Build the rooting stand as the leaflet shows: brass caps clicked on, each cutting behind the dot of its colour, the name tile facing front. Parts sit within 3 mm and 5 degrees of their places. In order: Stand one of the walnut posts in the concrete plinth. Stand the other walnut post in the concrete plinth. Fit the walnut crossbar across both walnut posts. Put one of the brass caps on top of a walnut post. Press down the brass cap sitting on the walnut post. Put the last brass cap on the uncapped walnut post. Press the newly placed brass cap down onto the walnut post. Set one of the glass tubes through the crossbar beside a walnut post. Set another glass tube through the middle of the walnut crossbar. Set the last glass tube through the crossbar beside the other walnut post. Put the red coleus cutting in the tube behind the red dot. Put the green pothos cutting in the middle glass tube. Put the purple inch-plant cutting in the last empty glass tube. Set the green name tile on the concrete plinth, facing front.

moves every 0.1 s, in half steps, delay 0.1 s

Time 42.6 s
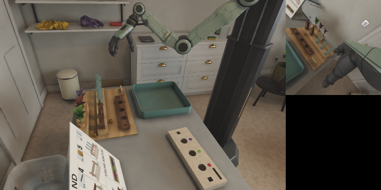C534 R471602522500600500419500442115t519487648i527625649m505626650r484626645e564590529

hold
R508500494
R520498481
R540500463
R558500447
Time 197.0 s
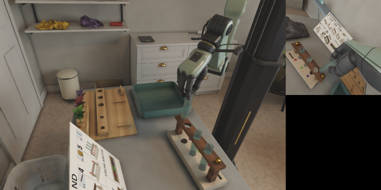C534 R550596394500600502422501437020t519534648i531574650m508573649r487552568e601597471

R504514496
R500504500
hold
hold
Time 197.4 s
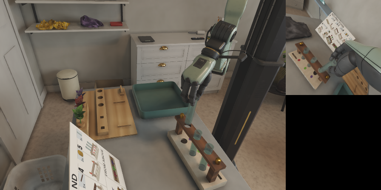C534 R551599393501600501422501437020t520534648i531574650m507573649r487552568e602597472

hold
R499502503497500499500
R499504503495500498500
R500508500496500500500
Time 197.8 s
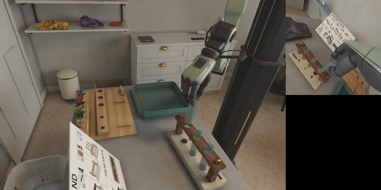C534 R551599393501600500422501437020t520534648i531574650m507573649r487552568e603597474

R500512500496500500500
R500516500
R501516502
R500510500
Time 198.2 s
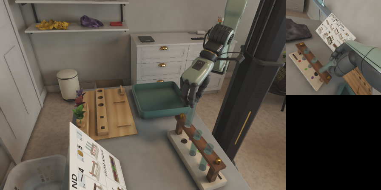C534 R551602393501600498422500437020t520534648i531574650m507573649r487552568e604598477

R500502500
hold
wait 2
R500512500
R500526500
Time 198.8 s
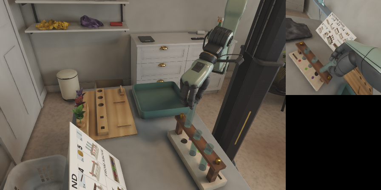C534 R551603393501600497422499437020t520534648i531574650m507573649r487552568e605598478

R500542500
R501556502
R501562502
R500562500
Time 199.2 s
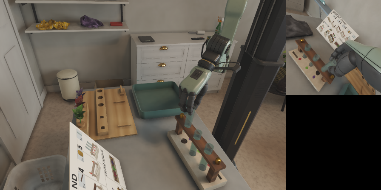C534 R551616393501600498422500437020t520534648i531574650m507573649r487552568e608598483

R500560500
R500552500
R501536502
R501522502
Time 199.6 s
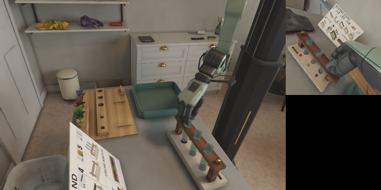C534 R551626393502600498422500437020t520534648i531574650m507573649r487552568e611598488

R500510500
hold
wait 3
Rt501514496i499491497m500495498
Rt500501500i500499500m500499500
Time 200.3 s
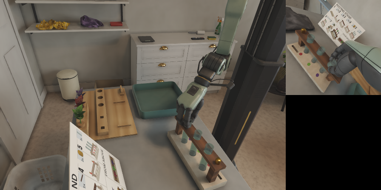C534 R551628393501600497422499437020t520534648i531574650m507573649r487552568e611598488

Rt500499500i500501500m500501500
hold
Rt500500499i500501500m500501500
Ri500501500m500501500
Rt500496500i499505500m500506500r500500501
Rt500492500i499511499m500512500r500498505
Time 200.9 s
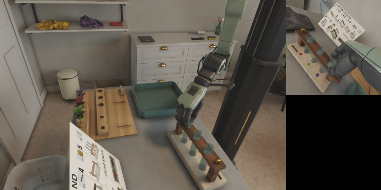C534 R551628393501600497422499437026t520531648i531577650m507576650r487552568e611598488

Rt500489500i499513499m500515500r500497508
Rt500491500i500511499r500497508
Rt500496500i500506500m501506500r500499506
Rr500500504
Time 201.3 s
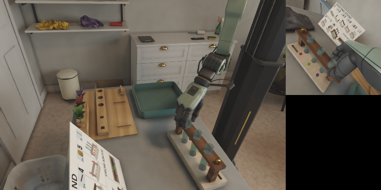C534 R551628393501600497422499437050t520521648i530590649m508590650r487549576e611598488

R500494500t500501500
R500486500i500499500r500500502
R500478500
R500470500
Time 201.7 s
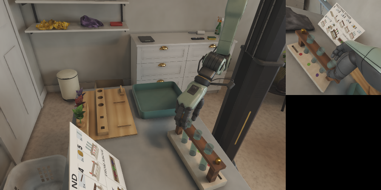C534 R551626393501600497422499437051t519521648i530591650m508591650r487549579e610598488

R492464502
R478462506
R453472512
R421492521
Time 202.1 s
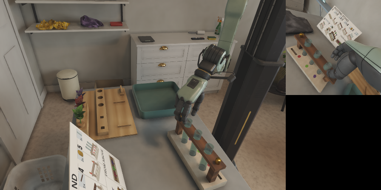C534 R546618394501600497423499437050t519521648i530590650m508591650r487549580e608598484

R406508526
R406518526
R422518523
R447514515501500502500
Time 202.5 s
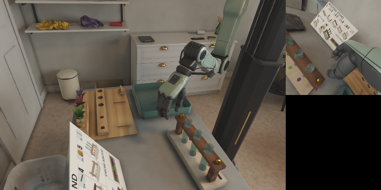C534 R528621400502600497423500437050t519521648i530590650m508591650r487549580e602598479

R474508506
R492502502
hold
hold
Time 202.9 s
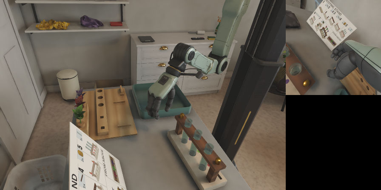C534 R523622401502600498423500437050t519521648i530590650m508591650r487549580e601598479

Rt500499501i500502501m500499500
Rt500492502i498511502m499489496
Rt500481502i495520502m498470476
Rt500473500i491528499m499463452
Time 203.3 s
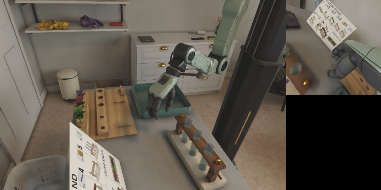C534 R523622401501600498423500437055t519517650i529597651m508585647r487549580e601598479

Rt501478499i493523497m500474452
Rt500483497i494514496m501491470
Ri497505498m501500485
Rm501500492
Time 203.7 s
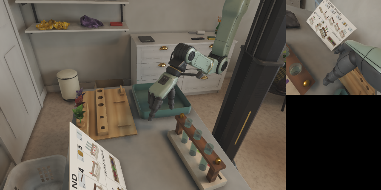C534 R523622401501600498423500437078t520490648i521622650m507552596r487549580e601598479

hold
hold
hold
R500498500e496508497
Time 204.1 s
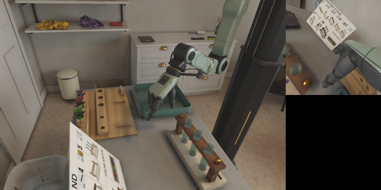C534 R523622401501600498423500437082t519487647i520623649m508552589r487549580e601598479

Re495516494
Re492524493
Re488528490
Re488532488
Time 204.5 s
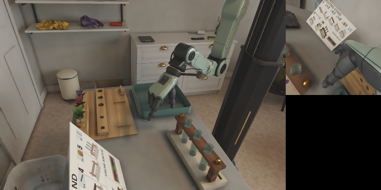C534 R523622401501600498423499437082t519487647i520623649m508552589r487549580e600603477

Re487534487
Re484534486
Re484534486
Re484532486
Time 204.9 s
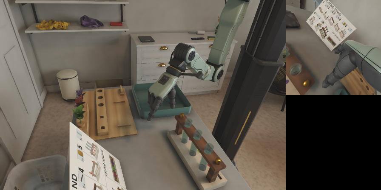C534 R523622401501600498423499437082t519487647i520623649m508552589r487549580e597610475

Re484528486
R498500501e488524488
Re491518491
R500502500
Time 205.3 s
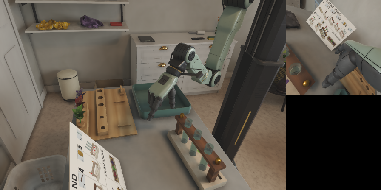C534 R522622401501600498423499437082t519487647i520623649m508552589r487549580e594616472

hold
R500500500
hold
R500500500
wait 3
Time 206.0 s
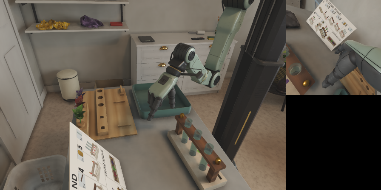C534 R522622401501600498423500437082t519487647i520623649m508552589r487549580e594616472

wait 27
R498484501496506502500t500508501i500496501
R495466503493514504500t500511501i500493501
R484454508490522503500t500513501i500490501
R469452515486528503500t500512500i500493499
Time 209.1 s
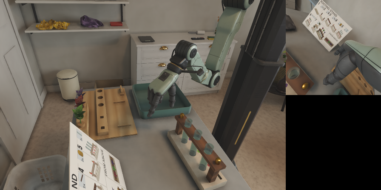C534 R520614402498600491415494448064t520499649i520612652m508552589r487549580e593615471

R456464519485530505500t500511500
R448480521483530506500t500511500i500495499
R445496520483532506500t500511500i500493500
R448504521483532506500t500512500i500490500
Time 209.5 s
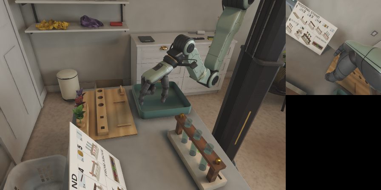C534 R508610406491597479405485471047t520513649i520605650m508552589r487549580e592615472

R450510520484530508500t500510500i500489500
R452514519484532508500t500508500i500489500
R453516519483532506500t500501500i500490500
R455518518483532506500t500502500i500495500
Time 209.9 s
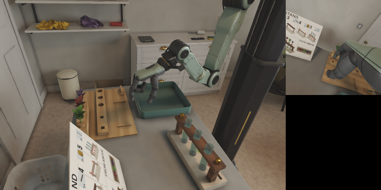C534 R498613410482594471402479493032t520521649i520593650m508552589r487549580e594616475

R457520517484532508500t500500499
R458522514484530508500t501509499i501492499m500500498r500500498
R458522514483530506500t500501500i500499500m499500500r500499500
R459522516483532506500t500503500i500496499
